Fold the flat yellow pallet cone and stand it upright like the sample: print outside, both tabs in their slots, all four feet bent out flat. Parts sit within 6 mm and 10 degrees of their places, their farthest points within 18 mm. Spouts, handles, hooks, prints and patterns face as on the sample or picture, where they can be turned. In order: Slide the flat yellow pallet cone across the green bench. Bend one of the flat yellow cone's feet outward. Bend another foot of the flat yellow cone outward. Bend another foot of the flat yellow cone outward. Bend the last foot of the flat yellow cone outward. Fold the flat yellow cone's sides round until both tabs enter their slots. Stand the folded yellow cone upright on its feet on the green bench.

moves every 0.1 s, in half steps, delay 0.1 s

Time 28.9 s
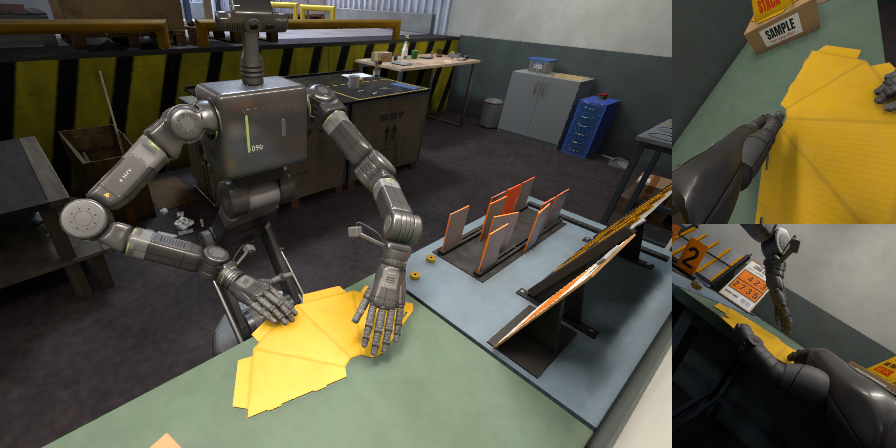C533 R469674416553580474564441451053t610551558i522618619m503620622r487619617l469610598e357616432 L528657404489598517516485598030t555396574i527357597m504347602r483355598l461380589e532605496

Rt500499501m501490503r500502498
Rm502489503r499497502
Rm503488505
Rr499497502 L501498504
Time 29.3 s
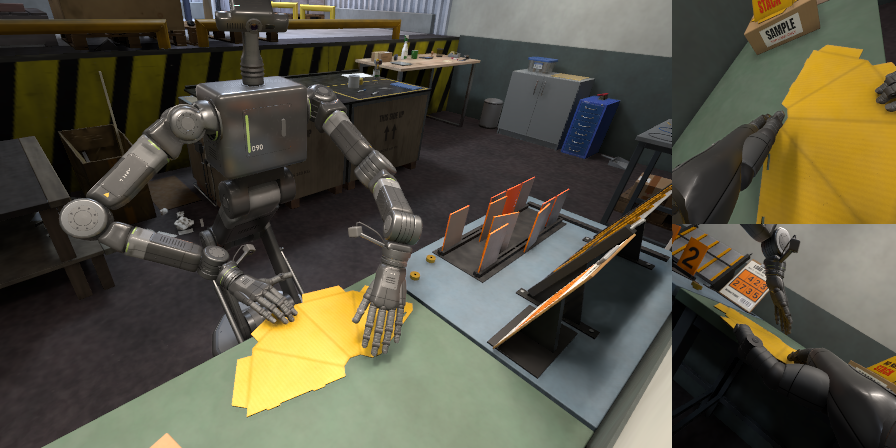C533 R469674416553581474564441450054t610550558i522618619m504620622r487620616l469610598e357616432 L528657404489598517516485598030t555396574i527357597m504347602r483355598l461380589e532605496

Rm502489505 L504502518
Rm500489505 L509510531
Rm499488505 L515520544
Rt500501499m498488504 L515528547
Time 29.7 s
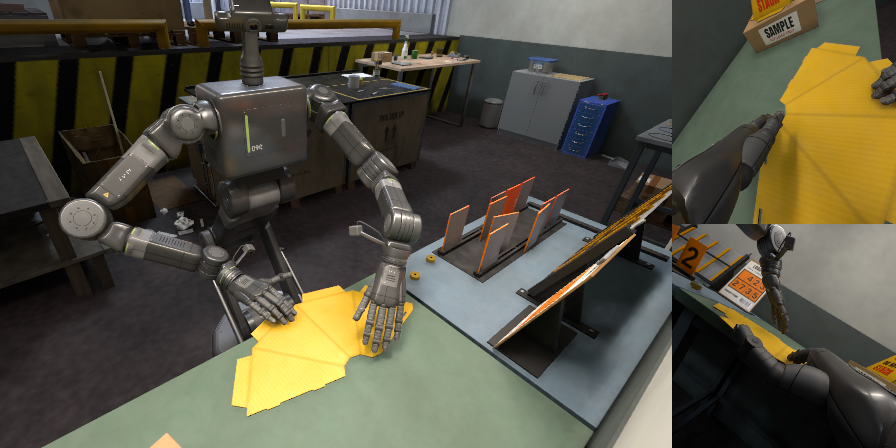C533 R469674416553580474564441450054t610550559i522618619m505621623r486619617l469610598e357616432 L528659407489598517516485598030t555396574i527357597m504347602r483355598l461380589e534607499

Rm498487503 L513536538
R498508504m498489502 L506538523
R491508505m499491502 L494526515501502502500
R479508509t500499501m500491502 L483518514504502499500r500499499
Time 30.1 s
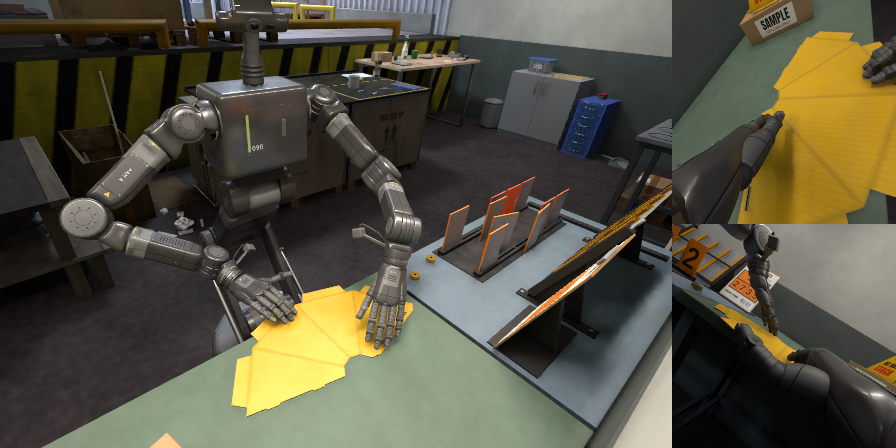C533 R469674416553580474564441450053t610551558i522618619m503620623r486618617l469610598e357616432 L530665414489598515516487598031t555396574i527357597m504344599r483354597l461380589e538613506

R467506513m502490502 L470512516509502498500r500501501e501502502
R458506518m502489503r500499501 L459508520513502497500
R453504522t500500499m502488504 L455504520516502498500r500503504
R453504522t500501500m501488505r499498502 L452506520517502499500m500505507r500504504
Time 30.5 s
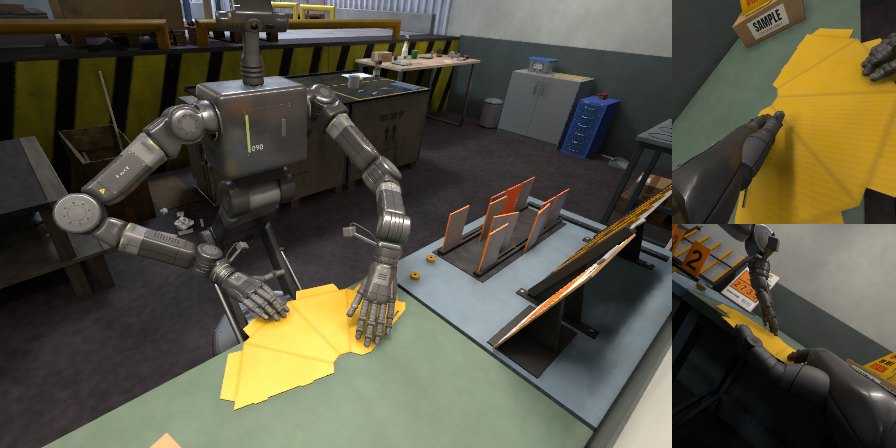C533 R463674419553581474564442450054t610550559i522618619m505620622r487619617l469610598e353613433 L524665416490598517517485597032t555396574i527357597m504342596r483352594l461380589e539615509

R455504520m500489505 L455506520517502499500m500506508
R460502517m498490505r498498501 L459508520m500507509r500505505
R472490512m496490505 L466512522514502499500m500508510
R483474508t500499500m496490504r499498500 L474516526m500508510
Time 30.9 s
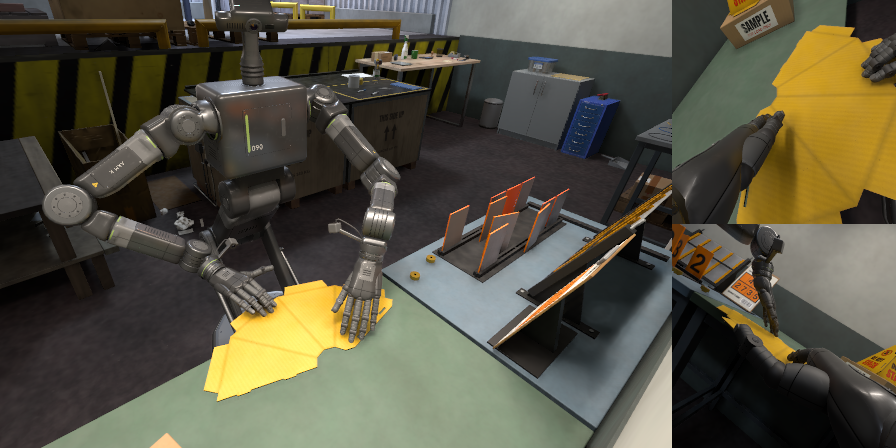C533 R454673423553581474564442450052t610551559i522618619m505619624r485617618l469610598e348608435 L516664419491597521518481597032t555396574i527357597m504342596r482354595l461380588e538616509

R495468504m496493501r500500499 L481520528m501509510r500504504
R500470500m499501497r501502499 L487522528m501510511
R503482500m502507496 Lm501511512
Rm503508497 Lm501512513r500503504
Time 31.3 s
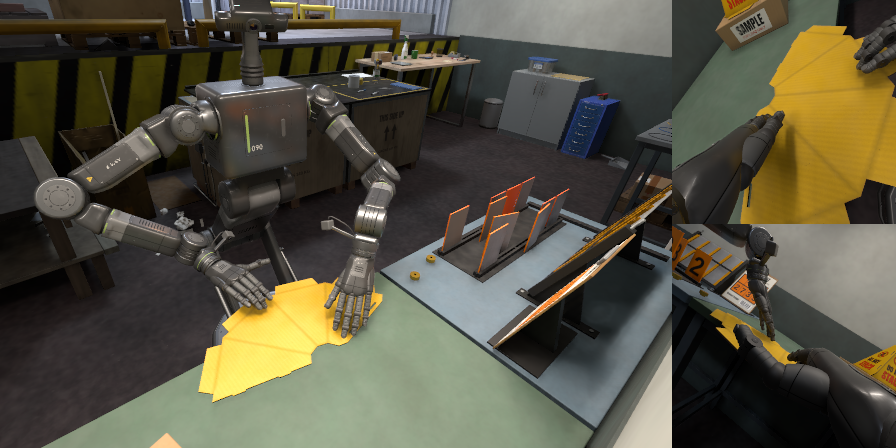C533 R453668423552581475565443450051t610550559i522618619m501615624r486618618l469610598e346603434 L512664423492598520518481597032t555396574i527357597m504341595r482353594l461379588e539618512

hold
R502498499 L500518510m501513514
Rt500501499 Lm502514515r500505506
R501492494t493483524i499478507m501481503r502483504l503491506 Lm502514516r500505507
R497484487500498503500t473469546i499472507m500476503r502477504l503486508 Lm502515516r500505507
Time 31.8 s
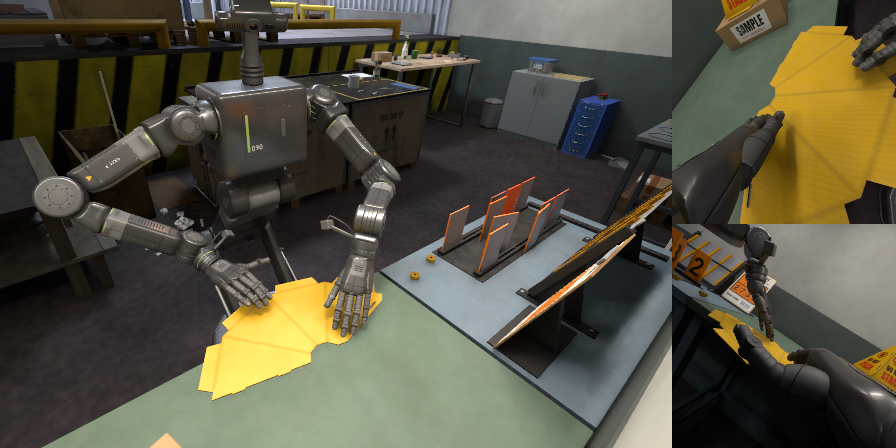C533 R453667423552581475565443450053t610550558i522618619m504620623r486618618l469610598e346602434 L512664423492598520518482597032t555396574i527357597m504342596r482354595l461379588e539618512

R494474479498498507500t446465555i499477504m500480501l502488507 Lm502515516r500507507
R490468472496496508500t420476540i500487500m500489500r500488500 Lm501515516r500508508
R489464470496496508500t432490519i500489500m500490500r500488500l501494503 Lm501516516r499507507
R488462469496496508500t460497505i500488500m500488500r500488500l501494503 Lm501516517r499505506
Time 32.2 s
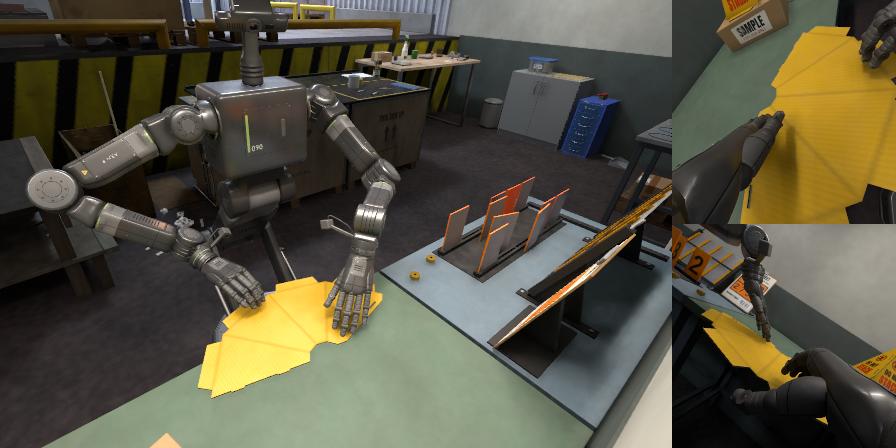C533 R451663419550583475568445452065t540510623i521587625m504593625r488592621l472596606e344595432 L512664423492598520518482597031t555396574i527357597m505344598r483355598l461379588e539618512

R489462470496496508500t486501500i500488500m500488500r500488500l501493502 Lm501517517r499505505
R491462469496496508500t496505500i500495500m500488500r500488500l501490501 Lm501518517
R494470469498496507500t499508500i500495500m500489500r500495500l500488500 Lm501519518r499504504
R500480474499498506500t500510500m500495500r500495500l500489500 Lm501519518
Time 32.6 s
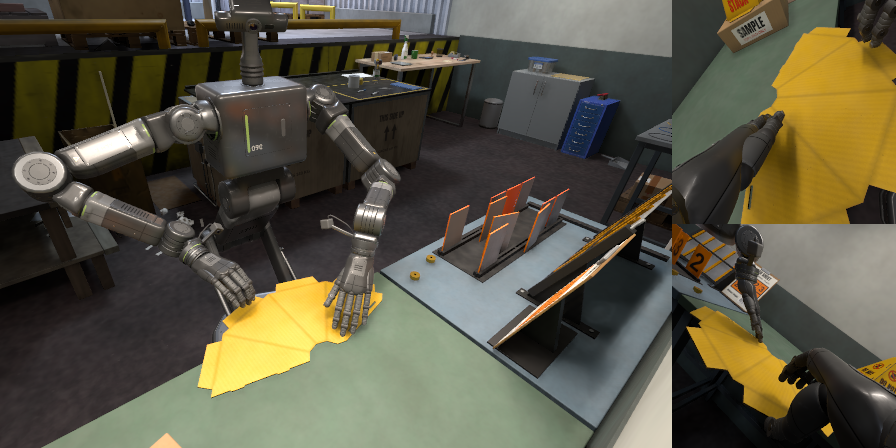C533 R448656413546585474572447455050t515512625i521575625m504579625r488578622l472586609e342588432 L512664422492598519518483597031t555396574i527357597m505345600r483356599l461379588e539618512

R509496480499498506500t500502500m500499500r500497500l500495500 Lr499503503
R519506485t501514497i500491498m500495499l500497500 Lm501519518
R520520489t500502500i499500500m500498500 Lr499502502
R513528494t500509498i500497499m500497499 Lm501520518
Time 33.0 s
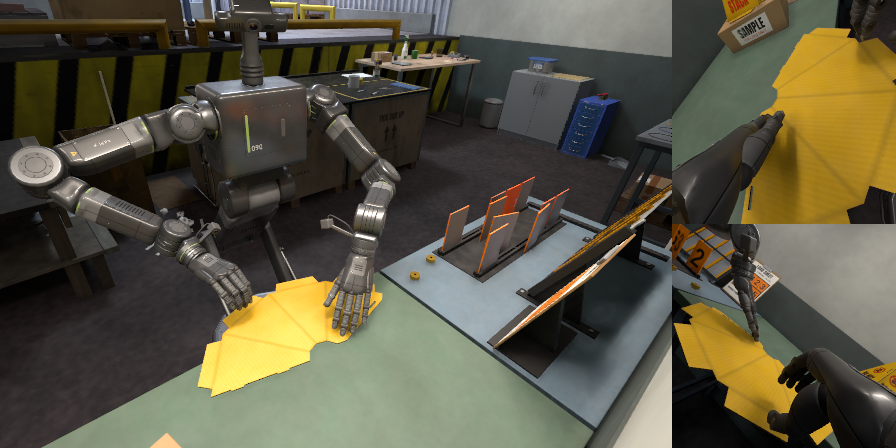C533 R449655409543586474574449456035t515521624i521570625m504573625r488574622l472576609e342586431 L512664422491598519518483597030t555396574i527357597m505345601r483357599l461379588e539618512

R506534498t499496501i500505501m500501500 Lm501519517
R506536501498500497500 Lr498501501
R508534497497500492500i500503501 Lm500520517
R513532494493500488500t500494501
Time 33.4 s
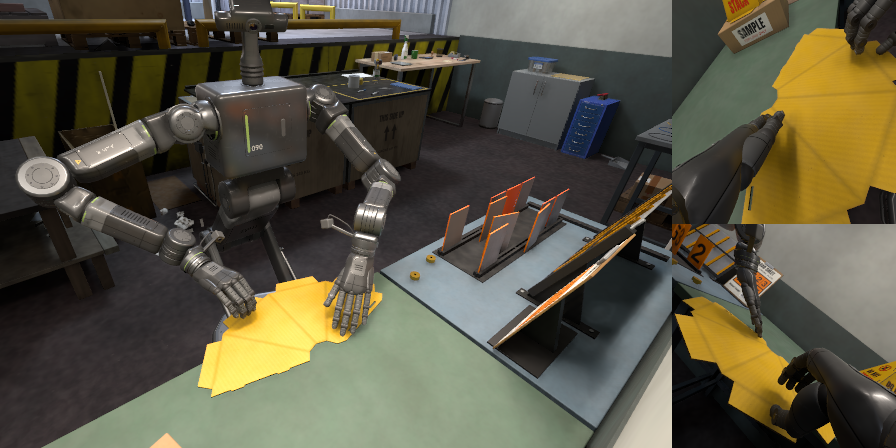C533 R451660408544586474574448457030t515526623i521572625m504572625r488573622l472575609e344592431 L512664422491598519518483597030t555396574i527357597m505346601r482357599l461379588e539618512

R523528487492502486500t501491502 Lm501520517r499500500
R530520484494502489500t501490503
R535510480t501494502 Lm502520518r500499499l500501500
R535504483t502498501 Lm503520518
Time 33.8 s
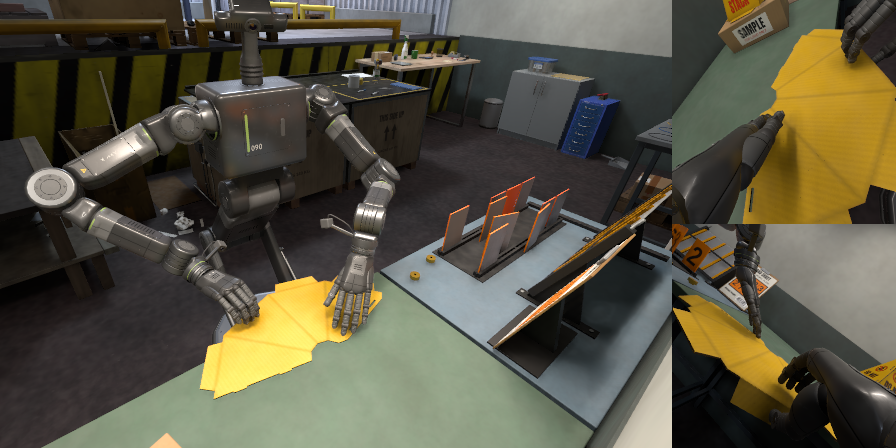C533 R453664406550581470570441459038t513519624i521572626m504572625r488573622l472575609e346599432 L512663423491598519518483597030t555396574i527357597m502347601r481357599l461379588e539618512

R532500485501500502500t503502500 Lm504520518r501499499
R527498489502500503500t503506500 Lr501499499l499496495
R521496491t503509499 Lm504520518r501499499
Rt504511499 Lm505520518
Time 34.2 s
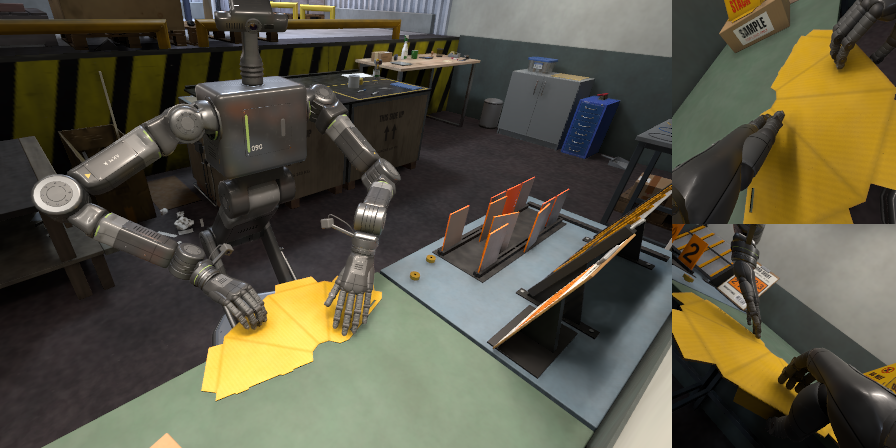C533 R458665404549582470570443458045t514512625i521572626m504572625r488573622l472575609e349602430 L512663423491598519517483597030t555396574i527357597m503346602r482356598l461381590e540618512

R509496495t504513499
Rt504513499 Lm505520517
R508498497t502508499i500498500r500498500l500498500
Rt501509498i500495499m500499500r500493500l500494500
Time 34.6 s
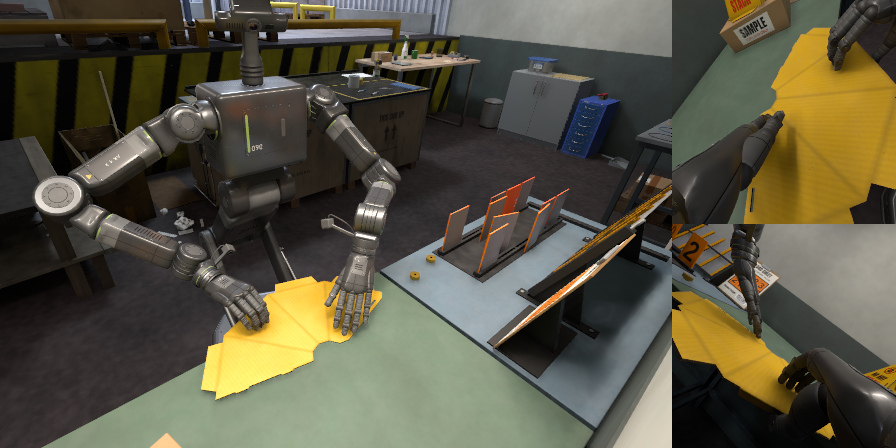C533 R459665403549582471571443458040t515517625i521572626m504572625r488573622l472575609e350602430 L512663423491598518517483597030t555396574i527357597m504347602r482355598l461379588e540618513

Rt501513498i500493499m500498500
Rt501512498i500495499
R492498506496500495500t501510499
R468500518493500488500t501507499i500498499m500499500
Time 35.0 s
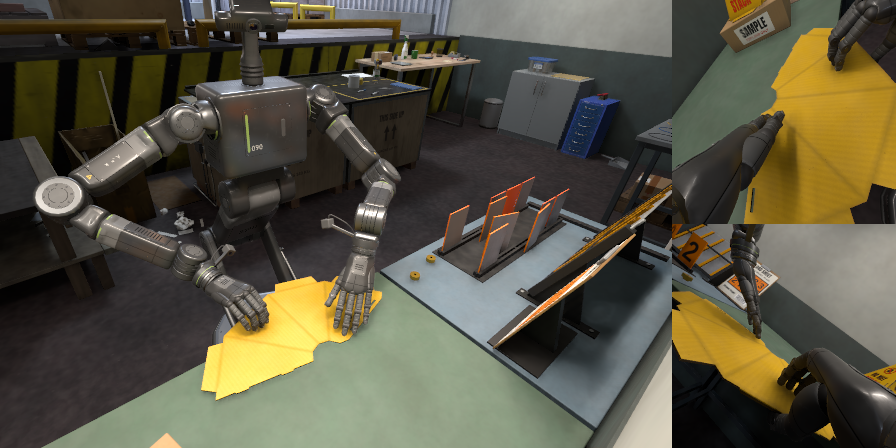C533 R459665403549582470570442458036t515519624i521569625m504571625r488566622l472569609e349602431 L512663422491598518517483597030t555396574i527357597m504347602r482355598l461379588e540618513

R444502532491500482500t500504500i500499500
R429502539489500480500t500501500m500499500
R439484536t500502500i500498500m500498500l501497500
R462456526502500503500t500498500i500504500m500502500r500506500l501506500 Lm500519516
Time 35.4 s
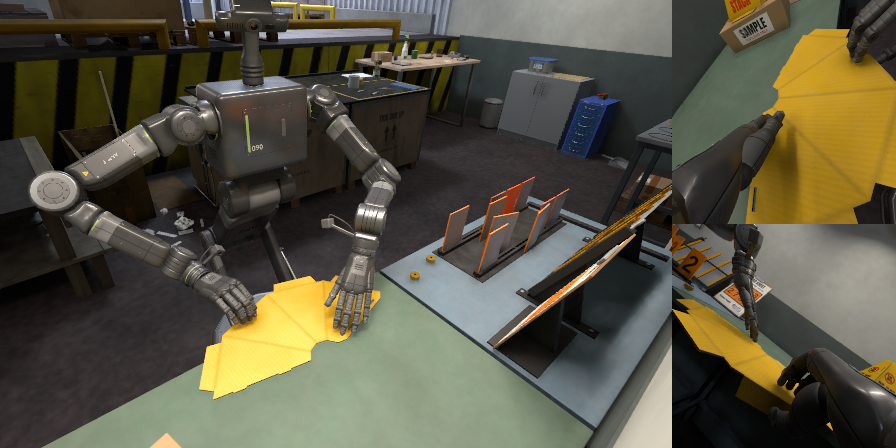C533 R450664408557574466564433462031t515523624i521568625m504571625r488566622l472569609e344599434 L512664423491598518517483597029t555396574i527357597m507347602r482355598l461379588e540618512

R499440521508504514500 Lm500518516
R541448529511510517500r500505500l500506500 Lm500518516
R575470545511516514500
R594490558509522511500e556614494 Lm499518516
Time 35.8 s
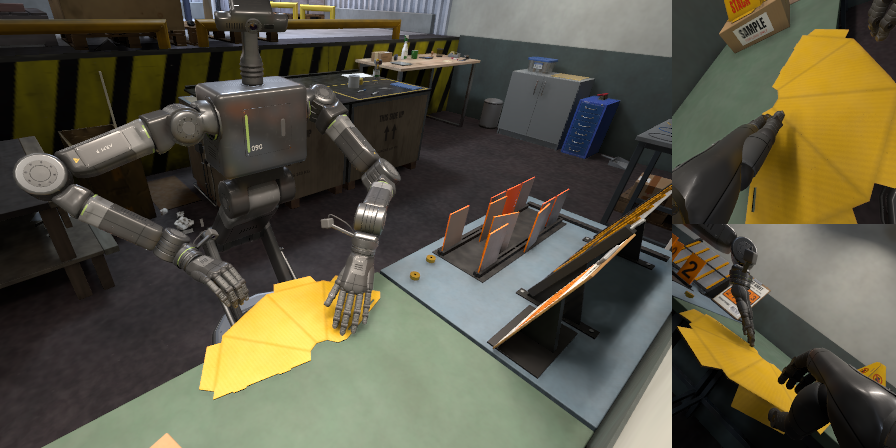C533 R448656414552578466566438457035t515522624i521572625m504572625r488572622l473574609e341591434 L512663423491598519518483597029t555396574i527357597m506347602r482355598l461379588e540618512

R599502564509524511500
R604504566507524512500
R594504561506522511500 Lm499518516
R585504555505520509500
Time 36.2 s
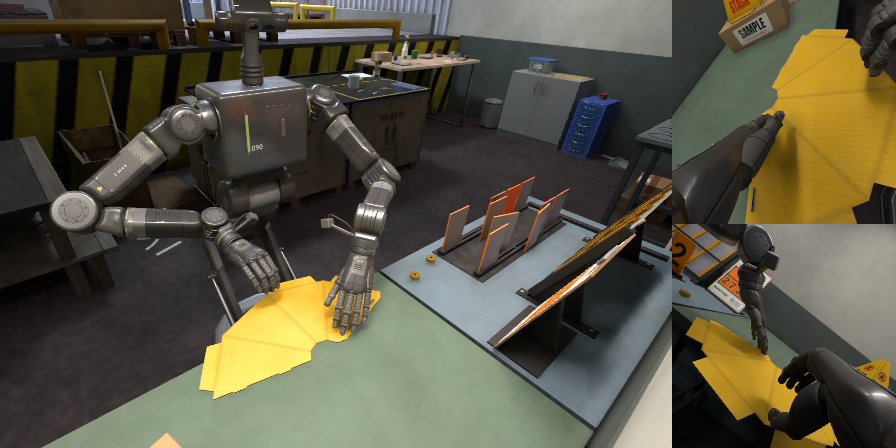C533 R466655425541584464562445444036t515521624i521572625m504573625r488573622l473575609e356616433 L512664423491598519518483597030t555396574i527357597m506347602r482355598l461379588e540618512

R561502538505514506500
R532500518
R508500504501502502500 Lm498518516
hold
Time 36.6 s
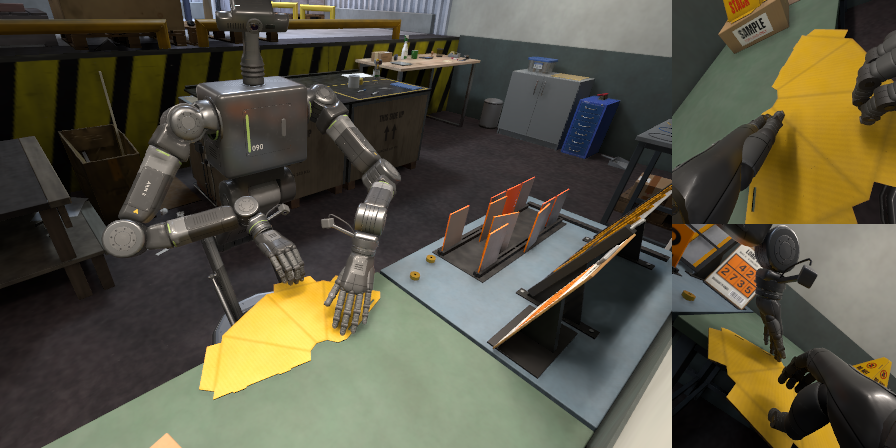C533 R478655434534587463558450436036t515521624i521572625m504573625r488573622l473575609e374632437 L512664423491598519518483597030t555396574i527357597m506347602r482355598l461379588e539618512

hold
hold
hold
R503502498
R503502495
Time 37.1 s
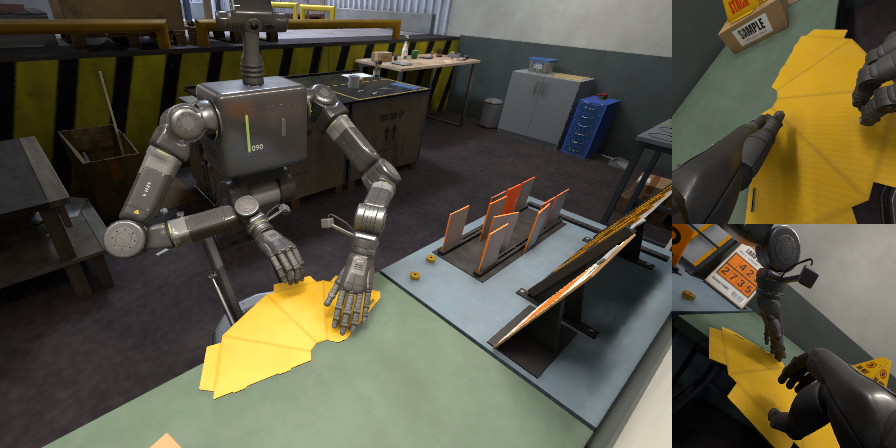C533 R478655434534587463558450436036t515521624i521572625m504573625r488573622l473575609e374633437 L512664423491598519518483597030t555396574i527357597m505347602r482355598l461379588e539618512

hold
hold
hold
R498508504 Lm498517516
R495518507
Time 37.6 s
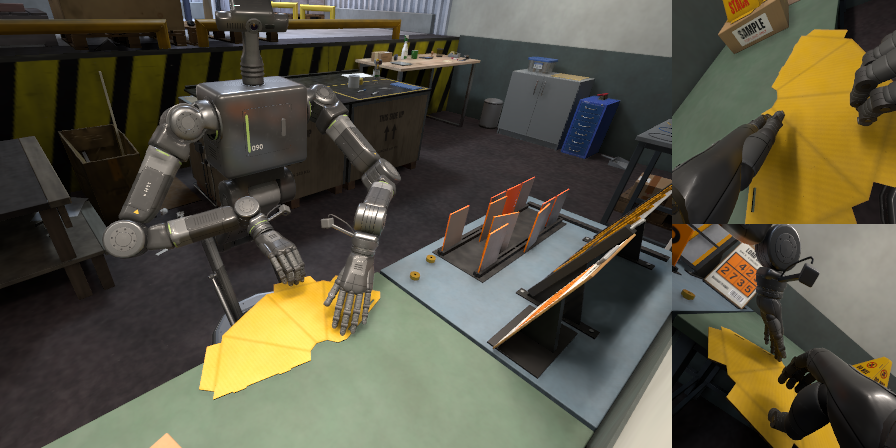C533 R478656433534587463558450436036t515521624i521572625m504573625r488573622l473575609e374632437 L512664423491598519518483597030t555396574i527357597m505347602r482355598l461379588e539618512

R495532507
R500536500499500498500
R502534493493500495500 Lm498517516
R504532486490500490500t500498501 Lm498517515
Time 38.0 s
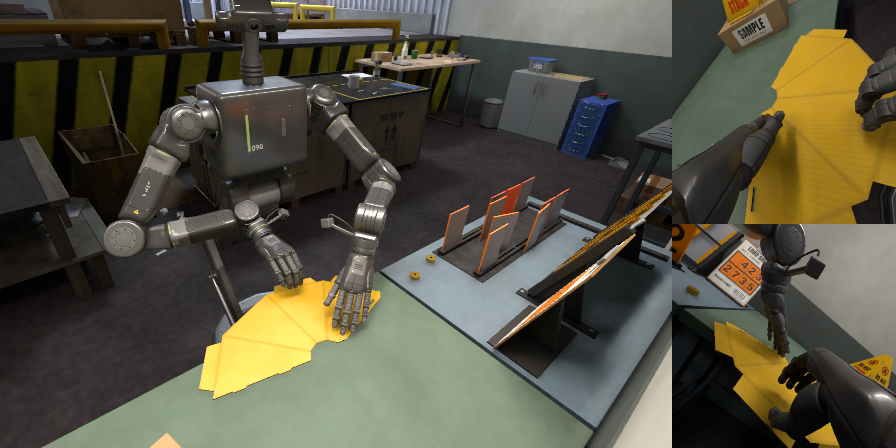C533 R477660435534586463558449436034t515523624i521572625m504573625r488573622l473575609e373633439 L512664423491598519518483597030t555396574i527357597m504346602r482355598l461379588e539618512

R510528477487502490500 Lm499518516
R512524470490500490500t500496501
R515514468492500493500t500497501
R515506465498500497500
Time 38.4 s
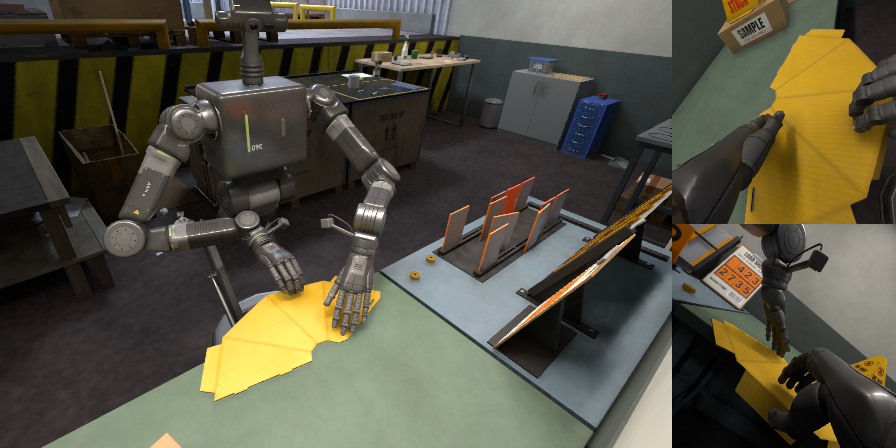C533 R478664432539581457555442440037t515520624i521572625m504573625r488573622l473575609e371634441 L512664423491598519518483597030t555396574i527357597m503346601r482355597l461379588e539618512

R517500466501500502500 L500524510m501519517
R515500468502500503500t499503500 Lm502519517
R513498474t499506500 Lm504520518
R509498483t499508499
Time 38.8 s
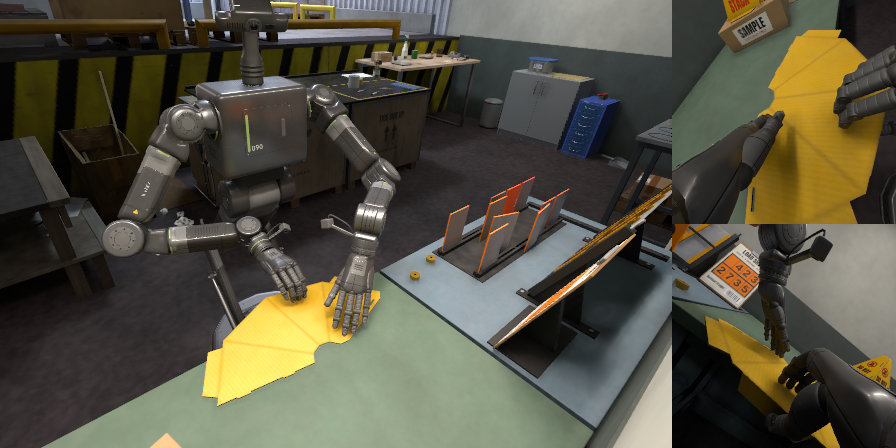C533 R481665427539582458555442440043t516515625i521572625m504573625r488573622l473575609e372633439 L512664423491598519518483597030t555396574i527357597m501345600r482355597l461379588e539618512

R507498489500502500500t499510499 Lm505521519
R505498491t499512499
Rt499512499 Lm505522519
R504496492497500500500t499512499 Lm505522519
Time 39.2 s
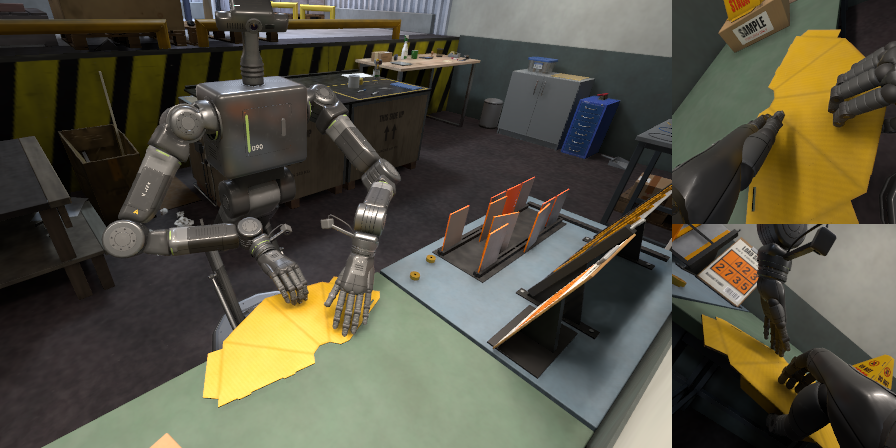C533 R481665425538582458555443439041t515516625i521572625m504573625r488573622l473575609e373633438 L512664423491598519517483597030t555396574i527357597m502345600r482355597l461379588e539618512

Rt500512498 Lm506522519
Rt500512498 Lm506522519
R501496502498500497500 Lm506523520
R496498514492500493500
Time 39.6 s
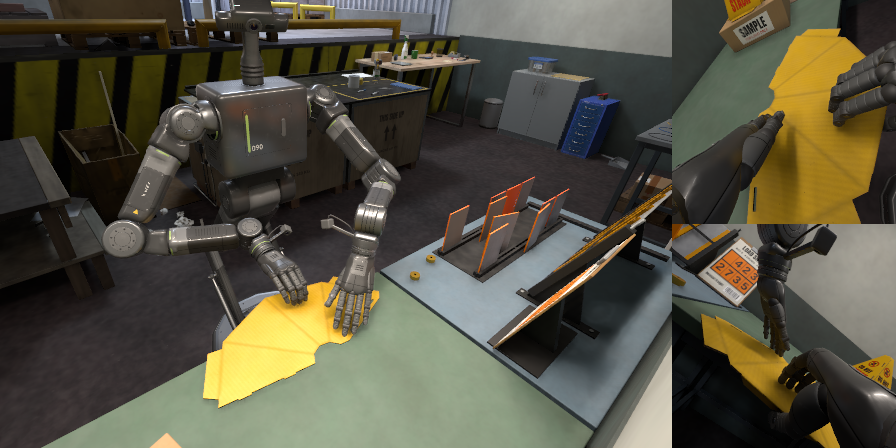C533 R481665425538582458555443439036t514521624i521572625m504573625r488573622l473575609e373633438 L512664422491598519517483597030t555396574i527357597m503346601r483355597l461379588e539618512

R483500539486500488500
R471500564483500485500t501508499 Lm505523520
R467494575487500487500t501506499m500498500
R472484568493500491500t501501500 Lm501522519
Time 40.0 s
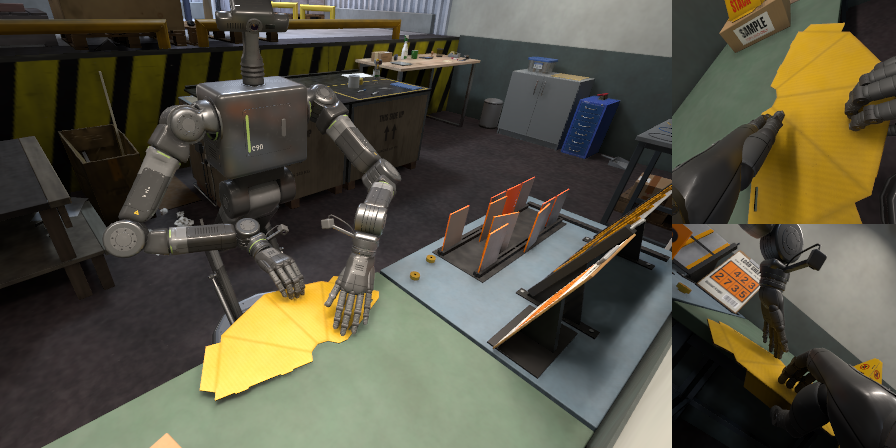C533 R478665432544576452551435444031t514527624i521572625m504573625r488573622l473575609e370635443 L512664422491598519517483597030t555396574i527357597m507347602r482355597l461379588e540618512

R491458543504502502500t500494501 L495526517m500522518
R513434526512504511500t500492501 L490524523
R544444536510508510500e571542518 L476526544520506499500m499522518l500501500
R569474560502512503500 L464526564520508499500
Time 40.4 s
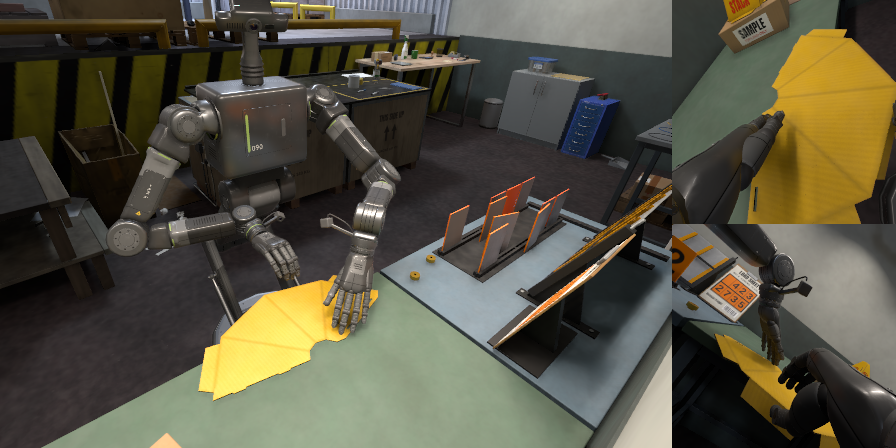C533 R476656442542577452551436442033t515523624i521572625m504572625r488573622l473575609e373640448 L511663424491598519518483597029t555396574i527357597m507348603r482355597l461379588e540619514

R584496576497516500500 L454526577519510498500m499521517
R586498580495516497500 L454524580519508498500m499521518l499496495
R587498571496516498500 L460518568527506496500
R588500553500516500500 L470510549536506494500
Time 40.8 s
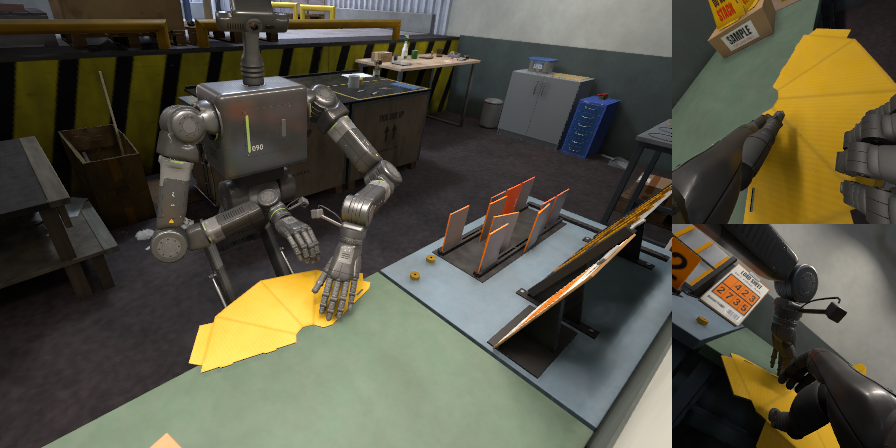C533 R490654455538576447545435438035t515522624i521572625m504572625r488573622l473575609e391650460 L504663435492598519522483596029t555396574i527357597m505347603r482355597l461381590e542623521

R591502505512518506500e611506547 L484500528548504490500
R593504462522518511500 L491496515554502488500
R584504438526516513500 L498498507550502489500
R569506445522514511500e582480494 L500506510542502492500
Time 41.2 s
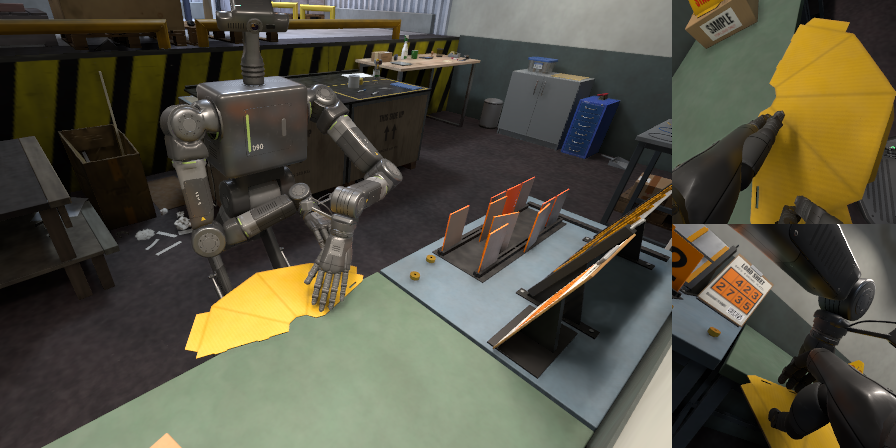C533 R508655458529580448539440430035t515522624i521572625m504572625r488573622l473575609e413653471 L500659441497594534522468592030t555396574i527357597m504346601r482355597l461380588e541619515

R542504466513508507500e550484486 L500514513533502494500
hold
hold
Lm500523520
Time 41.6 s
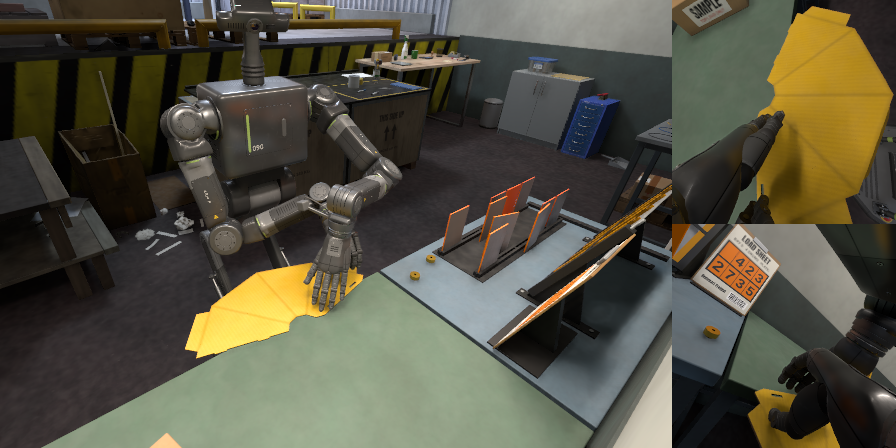C533 R517656451521587455537450422035t515522624i521572625m504572625r488573622l473575609e425650470 L500657440500591542521458589030t555396574i527357597m505346601r482355597l461380588e539616510

hold
Lm500524520
R500500500
R499506508e503498490
R498514517e505496483
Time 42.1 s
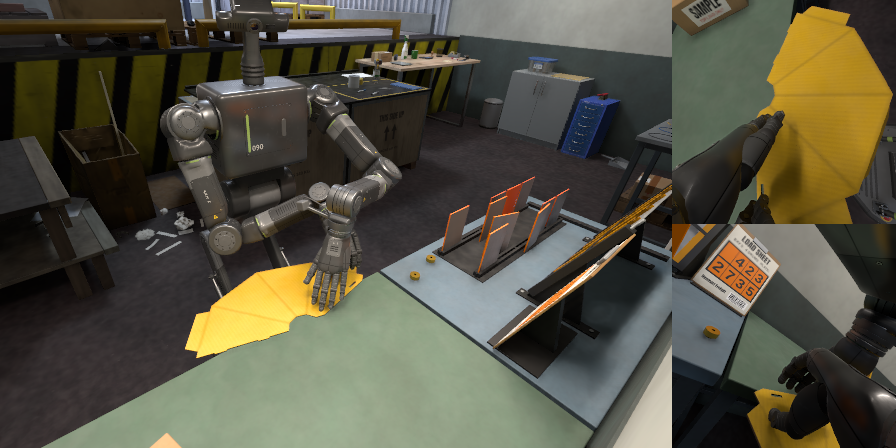C533 R517656451521587455537450422035t515522624i521572625m504572625r488573622l473575609e424650470 L500657441500591543521458588030t555396574i527357597m505346601r482355597l461380588e539616510

R498528514e499498486
R498536504499500498500 Lm500525520
R496536495492500496500
R494534487488500494500t501498501
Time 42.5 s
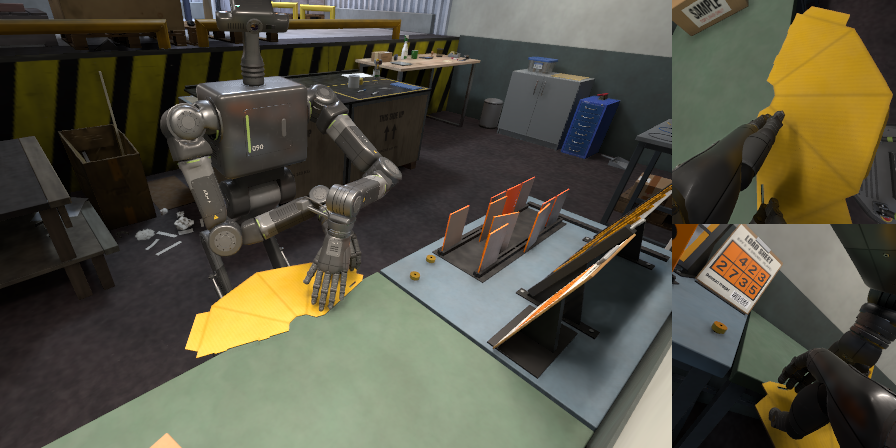C533 R516660454522586454537449422034t514523624i521572625m504572625r488573622l473575609e424650468 L500657441500591542521458589030t555396574i527357597m504346601r482355597l461380588e539616510

R491530476485500494500t501496501
R489524467486500496500t500495501 Lm501526521
R489512463t498496501
R489504460t496498500
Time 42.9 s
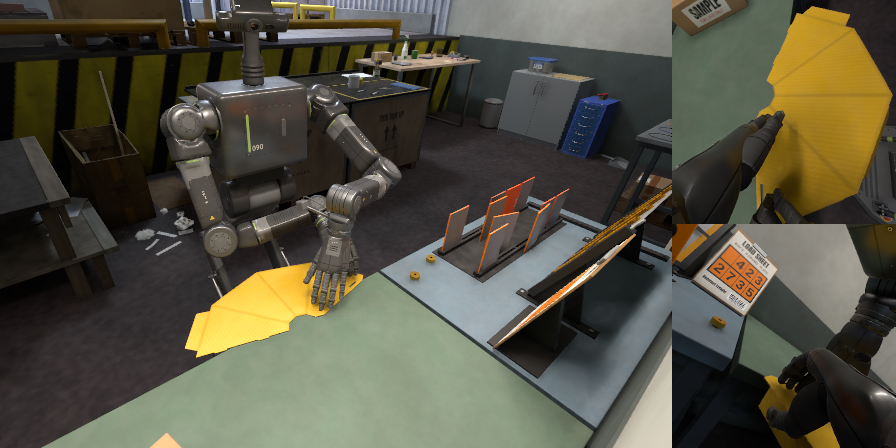C533 R515664452525581448535442427036t518521624i521572625m504572625r488573622l473575609e421650466 L500657441500591542521458588030t555396574i527357597m504346601r482355597l461380588e539616510

R490500462501502502500 Lm500525521
R491498466504502502500t494502499
R494496477t493505499
R495498481t493508499
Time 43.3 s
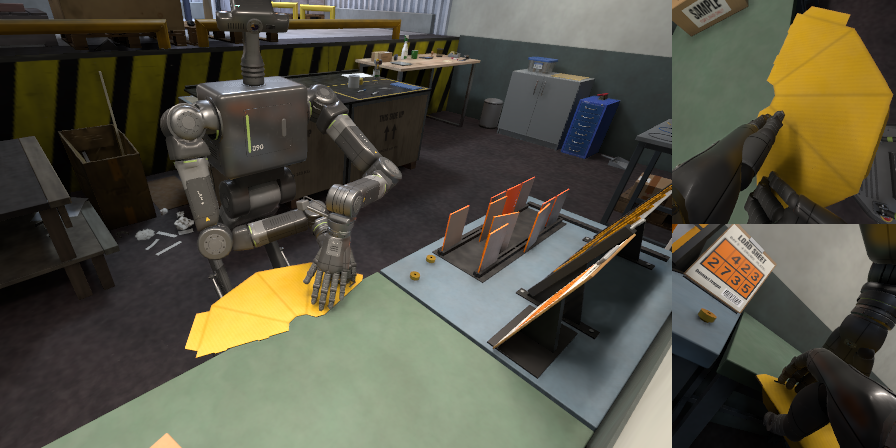C533 R514665446525582448535442426043t519514625i521572625m504572625r488573622l473575609e418650464 L500657441500591542521459589030t555396574i527357597m505346602r482355597l461380588e539616510

R496498482t492511499 Lm499526522
Rt492513499 Lm499527522
Rt491514499
R496498485t491515499
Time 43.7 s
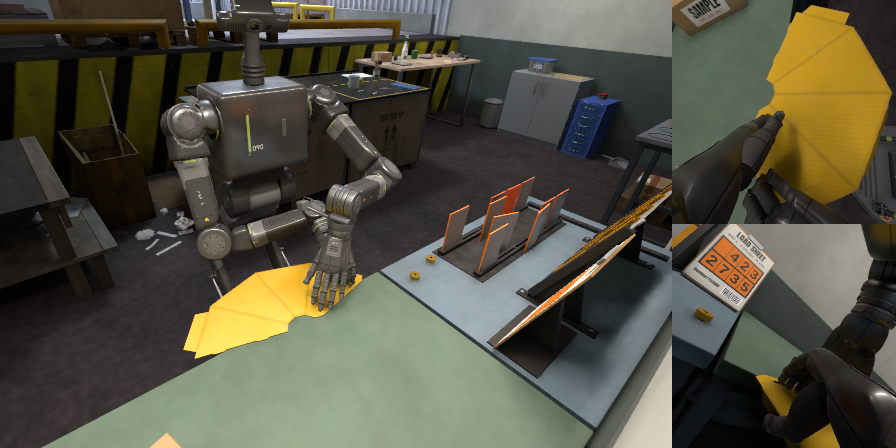C533 R513665445525582448535443426043t518514625i521572625m504572625r488573622l473575609e418650463 L500657441500590543521458588031t555396574i527357597m506345600r482355597l461380588e539616510

Rt491516498 Lm498528523
R496498488t491516498
R499498498494500499500t491516497
R502498516489500496500 Lm497529523
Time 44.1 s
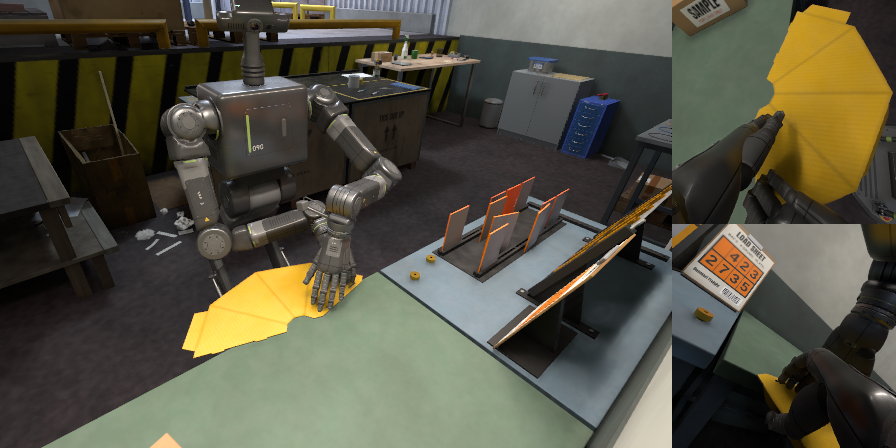C533 R513665446525582448534443426039t516518625i521572625m504572625r488573622l473575609e418650463 L500657440500590543522458588031t555396574i527357597m506345600r482355597l461379588e539616510

R511500543482498494500t493514497e515502519
R517498566480498491500t496510498e525502531 Lm497529523
R522484572487498493500t500506499e535498531 Lm497528521
R516470562t502502500e540492514
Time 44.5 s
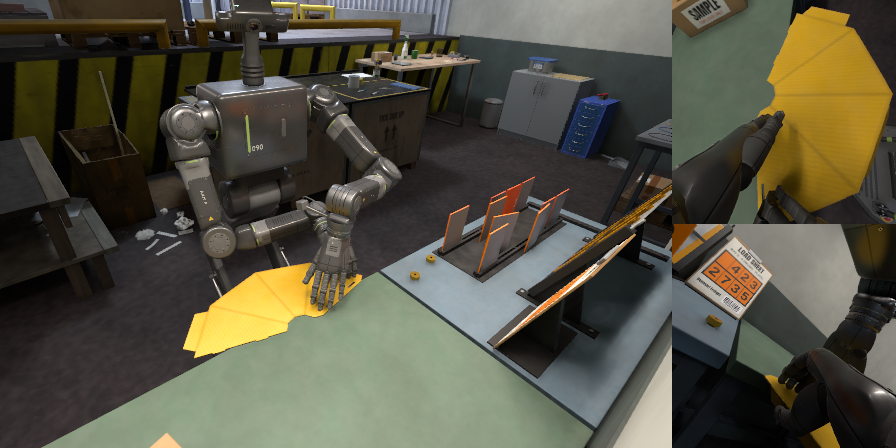C533 R515665453528575440532434432027t508530623i521572625m504572625r488573622l473575609e421650467 L499657440500591542522459588029t555396574i527357597m505347602r482355597l461379588e539616510

R495452535505496503500t505492501e515494496
R467442513512492506500t506490502e480504488 Lm497527520
R430456505508486504500t504491501
R401482504497482500500 Lm497526520
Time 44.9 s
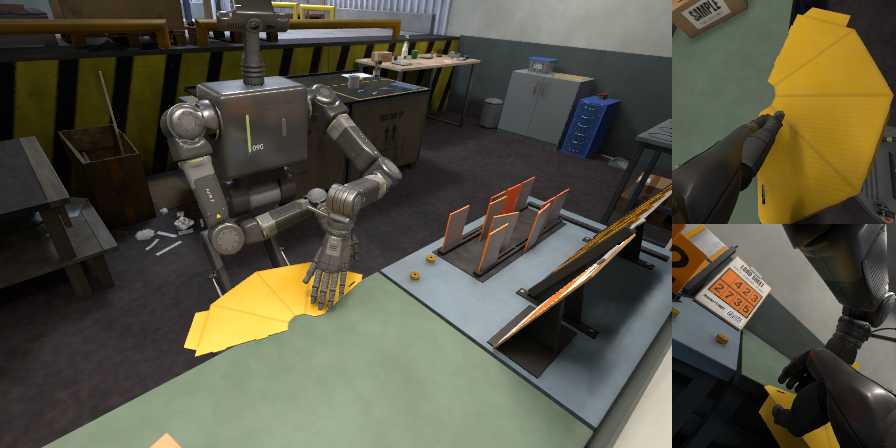C533 R514656462529576442534435432031t513526624i521572625m504572625r488573622l473575609e424650468 L500656441500591542522459588029t555396574i527357597m505348603r482355597l461379588e539616510

R394498482494476499500
R403502449498474501500e372476410
R412502419501472504500e367452391 Lm497525519
R418504407504474505500e364428391 Lm497524519
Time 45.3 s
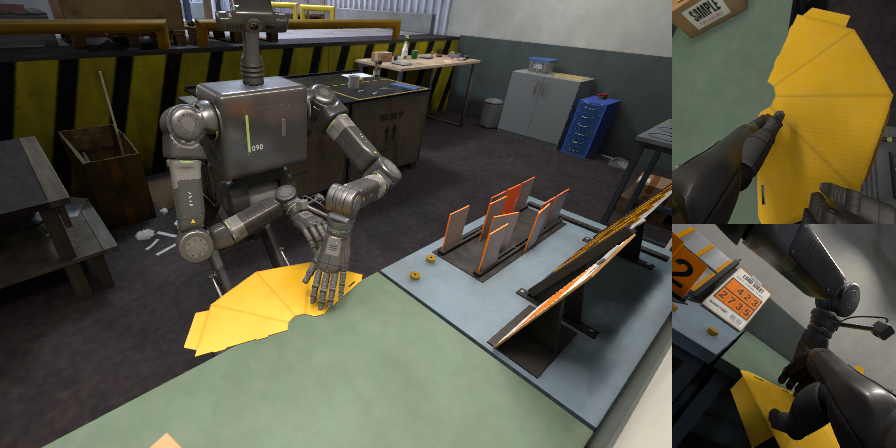C533 R493654457539576447546435440036t515521624i521572625m504572625r488573622l473575609e395647451 L499656441501591542522459589029t555396574i527357597m504348604r482355597l461379588e540616510

R421502404504474505500e362406397
R418500404505472506500
R418500404503472508500 Lm498523518
R418502404503472508500 Lm498522518
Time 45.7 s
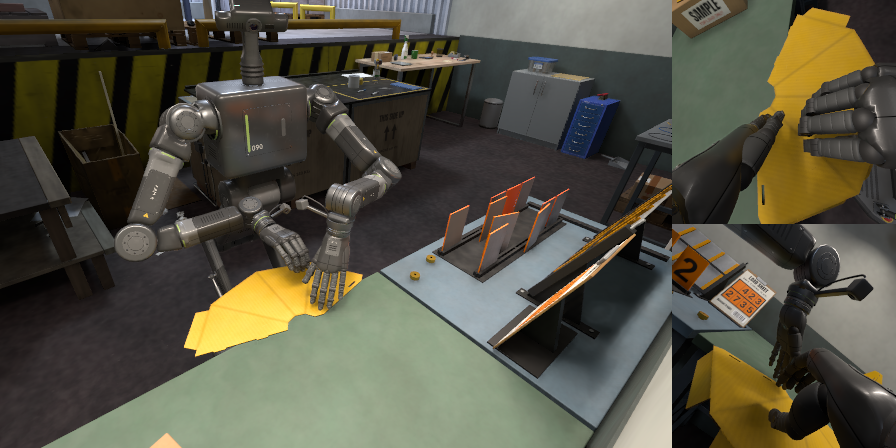C533 R477654439545579458559438448036t515521624i521572625m504572625r488573622l473575609e368625433 L499656441501591542522459589029t555396574i527357597m504349604r482355597l461379588e540616510

R421502404505474506500
R421502404505474506500 Lm498521517
R420500403504472505500
R424502407502472506500 Lm498521517
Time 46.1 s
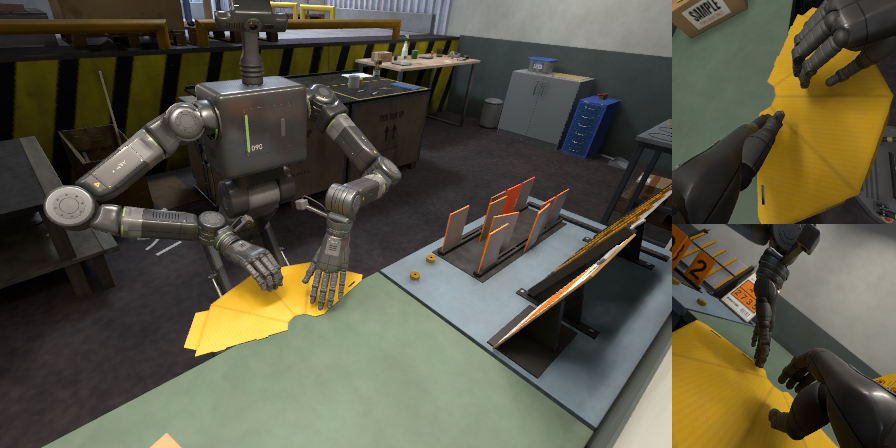C533 R463655423548581467568441457036t515521624i521572625m504572625r488573622l473575609e352603429 L499656441501591542522459589029t555396574i527357597m504348604r482355597l461379588e540616510

R436502423503476508500 Lm498520516
R449502439505482506500
R458502447504484505500 Lm498519516
R460502450502486503500
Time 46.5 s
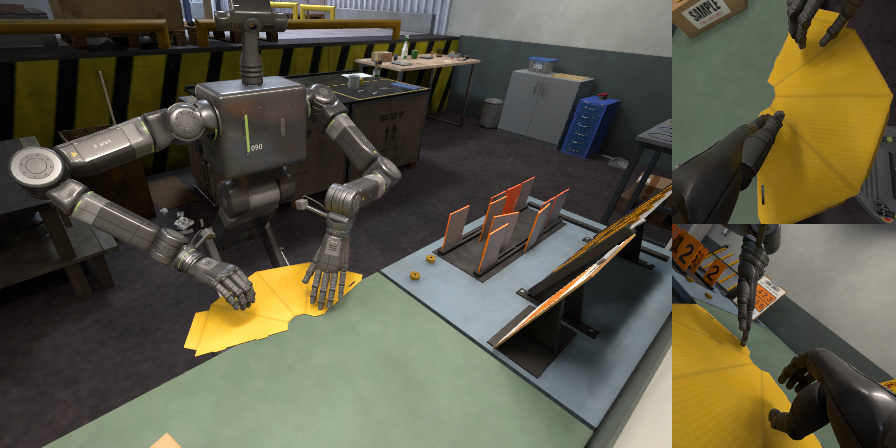C533 R449655408550583476577445468036t515521624i521572625m504572625r488573622l473575609e342585431 L499656441501591542522459589029t555396574i527357597m504348604r482355597l461379588e540616510

R464500452502486503500 Lm499518515
R465500456502488503500
R468500456502488503500
R466502458504488502500 Lm498518515
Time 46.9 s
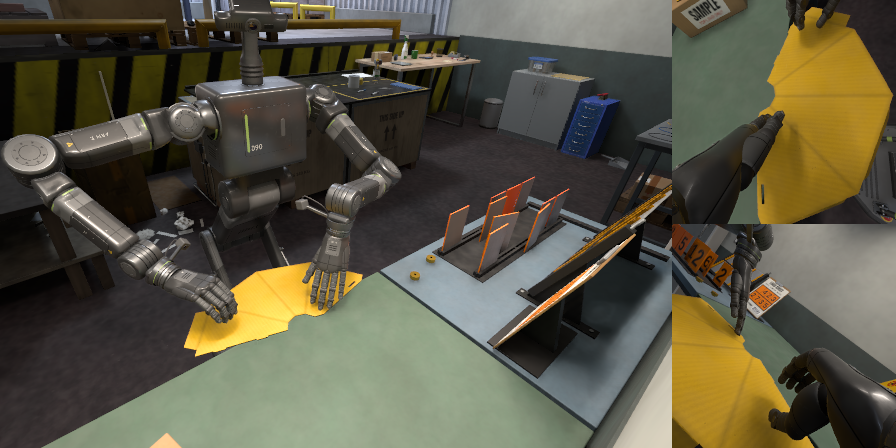C533 R441655398550585482581447475036t515521624i521572625m504572625r488573622l473575609e340580432 L499656441501591542522459588029t555396574i527357597m504348603r482355597l461379588e540616510

R462500449504484502500
R455502444504482505500 Lm498517515
R468502459
R486502483502494503500
